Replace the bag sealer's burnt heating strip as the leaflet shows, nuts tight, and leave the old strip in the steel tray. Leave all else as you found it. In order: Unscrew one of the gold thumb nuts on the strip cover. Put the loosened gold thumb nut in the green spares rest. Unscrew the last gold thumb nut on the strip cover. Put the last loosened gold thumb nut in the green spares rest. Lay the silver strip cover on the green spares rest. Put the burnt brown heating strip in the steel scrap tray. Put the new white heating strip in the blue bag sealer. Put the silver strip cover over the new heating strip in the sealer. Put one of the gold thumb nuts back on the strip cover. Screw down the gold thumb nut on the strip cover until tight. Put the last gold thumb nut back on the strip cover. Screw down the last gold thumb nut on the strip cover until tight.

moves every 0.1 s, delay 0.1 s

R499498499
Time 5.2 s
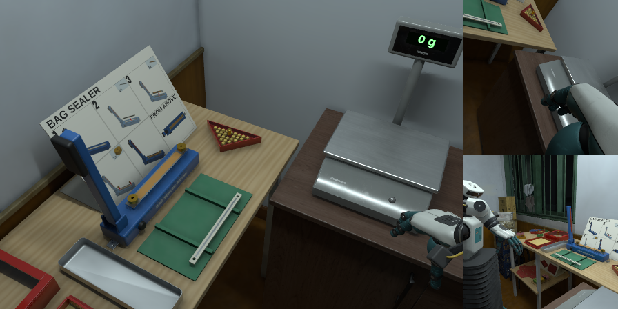C543 R591663356500600500468500595096t515488623i521606624m504606625r487607622l472604602e657597282

R499496499
R499491498e503497499
R499485498501500500500e502488498
R499478498e501479498
R499474498e500475498
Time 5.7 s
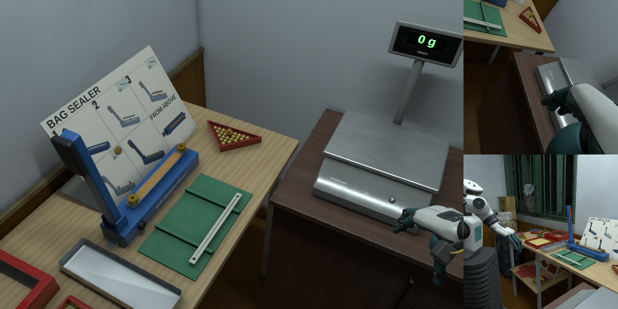C543 R591659356500600500468500595096t515488623i521606624m504606625r487607622l472604602e657595281

R499470498e499473496
R499471499e499474497
R499474499e499475498
R499477500e500477499
R499478500e500478500
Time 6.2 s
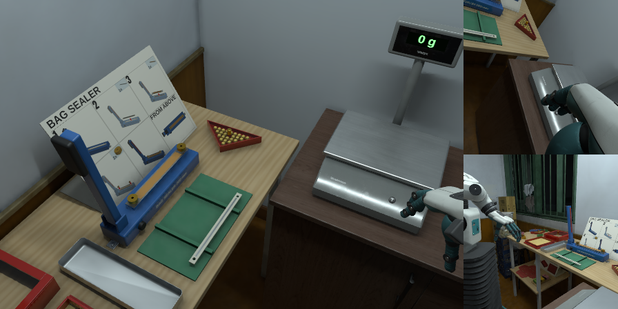C543 R591646355500600500468500595096t515488623i521606624m504606625r487607622l472604602e655580279

R499479499e500478500
R499478499e501477500
R498475499e500476500
R498476500e500477500
R499477500e500478500
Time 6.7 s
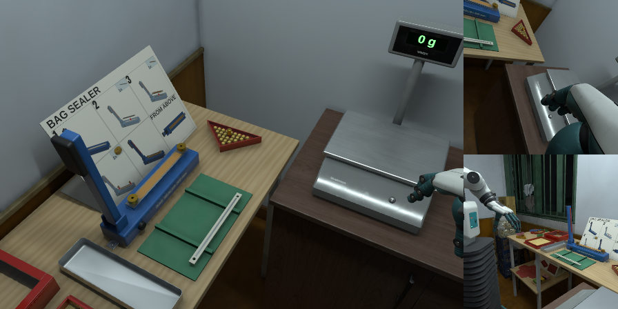C543 R591635355500600500468500595096t515488623i521606624m504606625r487607622l472604602e653567278

R499478500e501478501
R499477500e501477500
R498477499e501477501
R498476499e501477500
R498476499e501478501
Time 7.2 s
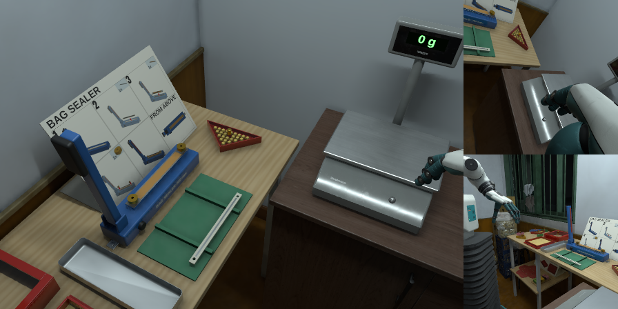C543 R591624356500600500468500595096t515488623i521606624m504606625r487607622l472604602e652554278

R499478500e501479502
R499482500e502480503
R499487500e502484504
R498493500
hold
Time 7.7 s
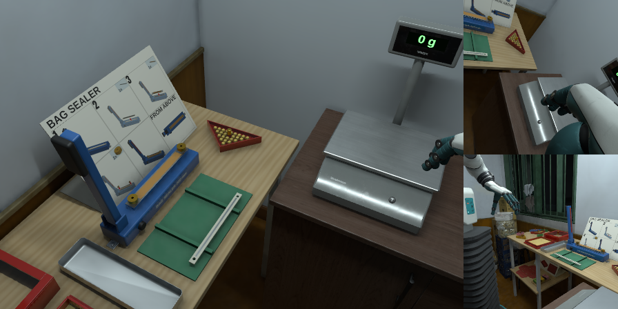C543 R591615356500600500468499595096t515488623i521606624m504606625r487607622l472604602e651541279

hold
hold
R499497499
hold
B500500501
B502498507
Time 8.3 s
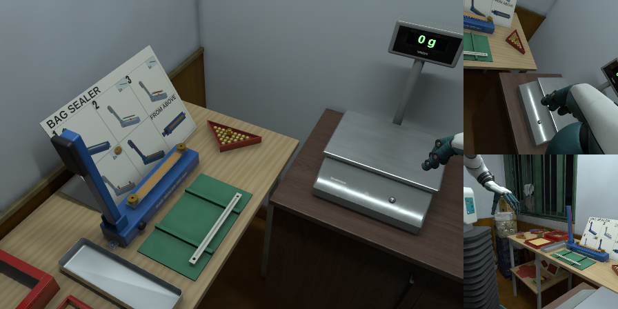C543 R591616356500600500468500595096t515488623i521606624m504606625r487607622l472604602e651542279

B505494516
B507490527
R500500503499500500500 B510487537
B513485546
B516482555
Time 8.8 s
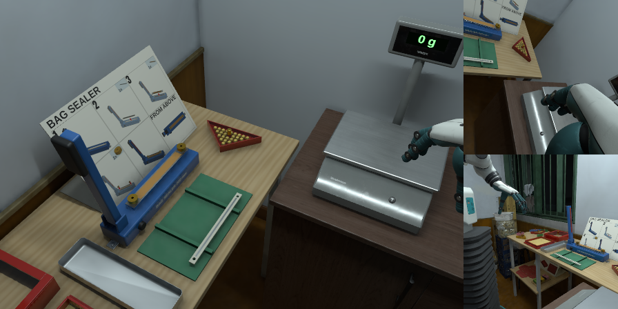C543 R584615362500600500460500592096t515488623i521606624m504606625r487607622l472604602e651542289

B517479562
B520476570
B521476574
B524474580
B524473583
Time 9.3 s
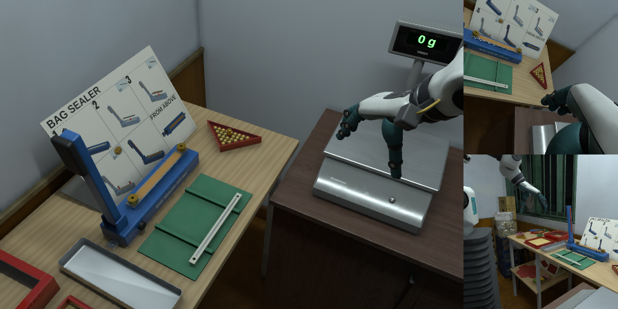C543 R556615380500600500437500578096t515488623i521606624m504606625r487607622l472604602e639542329

B525472584
B525472585
B525472586
B524473585
B523474581
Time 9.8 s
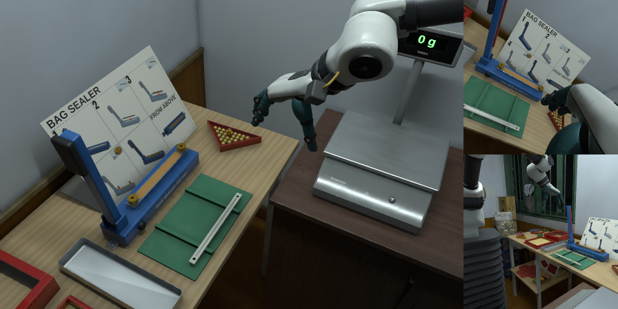C543 R520616390500600500417500556096t515488623i521606624m504606625r487607622l472604602e614541366

B523474577
B521476572
B519478564
B516481558
B514483550
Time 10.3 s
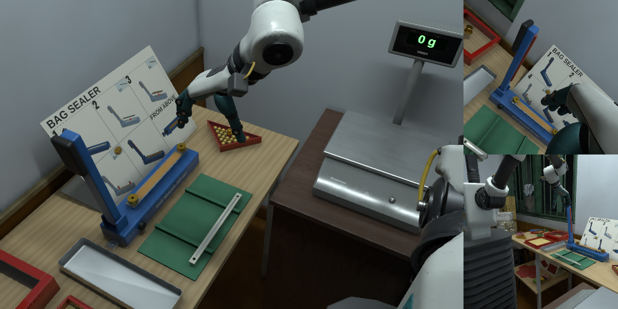C543 R492616391500600500406500535096t515488623i521606624m504606625r487607622l472604602e592541386

B511486542
B509489532
B506493522
B503496511
hold
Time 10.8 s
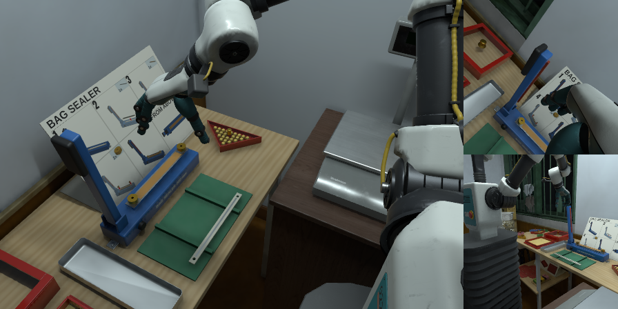C543 R477616388500600500403500524096t515488623i521606624m504606625r487607622l472604602e574541397

hold
hold
hold
hold
hold
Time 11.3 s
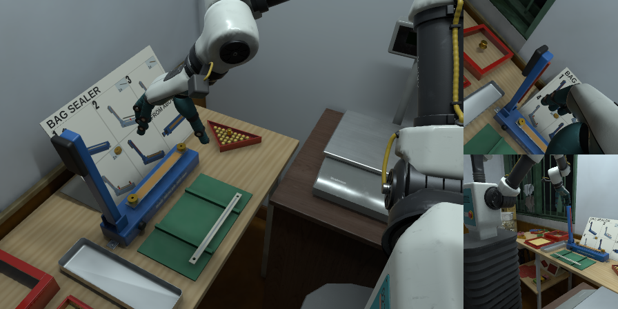C543 R478615388500600500403500524096t515488623i521606624m504606625r487607622l472604602e574542398

R499498499
hold
hold
hold
hold
hold
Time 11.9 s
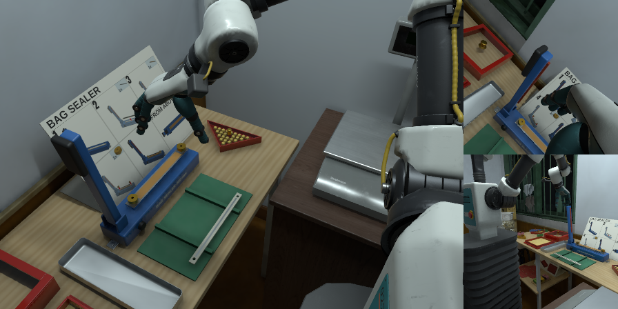C543 R477615388500600500403500524096t515488623i521606624m504606625r487607622l472604602e574542398

R498499498498501501500
R496498496496502502500
R494498493493503504500
R493497491490504506500
R490496489487506508500
R488494489484508509500
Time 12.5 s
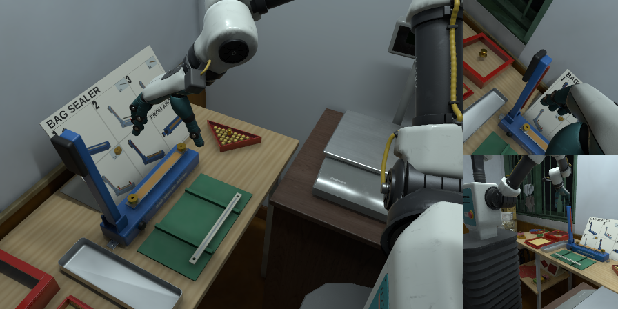C543 R475615386495599491404498527096t515488623i521606624m504606625r487607622l472604602e575544400

R486492487480509510500
R485490486477510512500
R484487487473511513500
R483483488470512514500
R482479491467514514500
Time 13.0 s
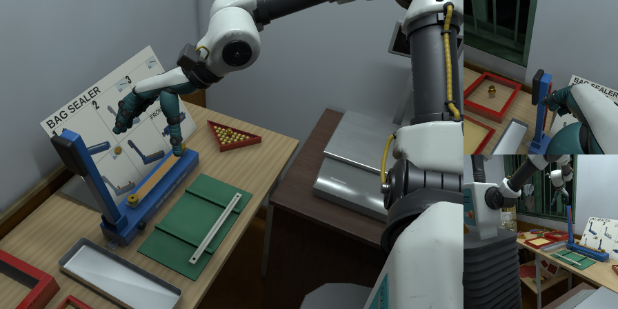C543 R468611379474588459410494544096t515488623i521606624m504606625r487607622l472604602e577552406

R483476494464515514500
R484473498460515514500
R485471503457515515500
R487469510454515515500
R490468517451515515500
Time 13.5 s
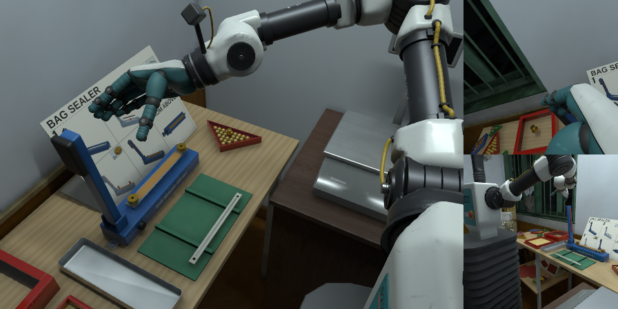C543 R458597376444539427424510564096t515488623i521606624m504606625r487607622l472604602e579567415

R494469525449515515500
R498471533446515516500
R502476541444514517500
R507484548442514518500
R511492554440513519500
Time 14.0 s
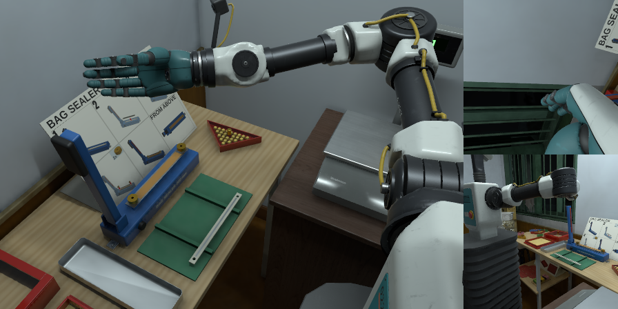C543 R455580391426460446433549555096t515488623i521606624m504606625r487607622l472604602e582590420

R515503558439512520500
R520513559439512522500e503557494
R523522557440512523500e503556490
R525526551441510525500e501552489
R524524542444508526500e498543489
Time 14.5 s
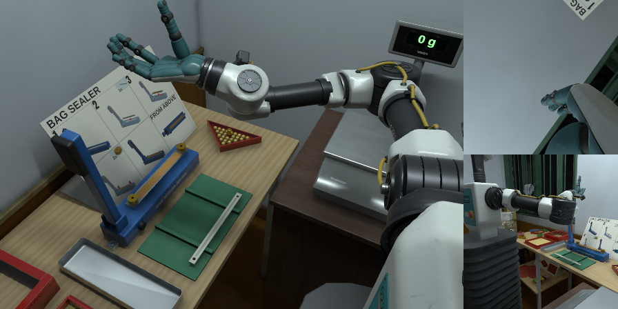C543 R464582423446422530420559509096t515488623i521606624m504606625r487607622l472604602e584616419

R521520535447506528500e495535490
R517516531447505529500e491527492
R512515529447505529500e488519494
R507518527448505526500
R503522525451505521500
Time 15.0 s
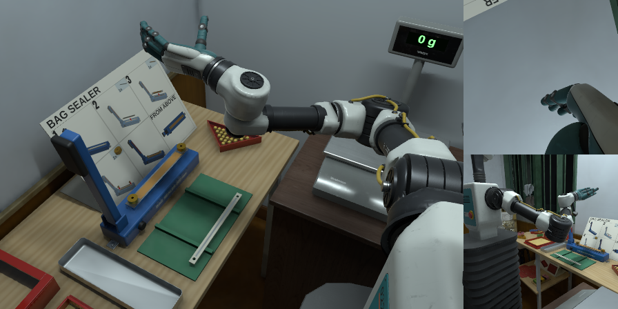C543 R476594445480467592402510482096t515488623i521606624m504606625r487607622l472604602e581632415

R499525519456505516500
R498525513461505512500
R496526507462505510500
R496524502465504508500
R495524497466504508500
